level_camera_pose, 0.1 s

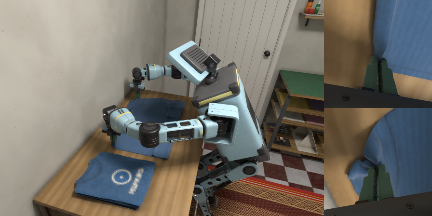R -167 849 1520, 1 100 0, 97 -1 -23, 4. L -261 864 993, 0 100 -1, 97 0 -23, 4. Base. Camera 899, 2 53 85, 100 -3 0
R458712630501600500597499477004 L435716498500600499597500477004 B500500500

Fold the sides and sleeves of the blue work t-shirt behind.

R461707629502600500597498477007 L437713498500600499597500477004
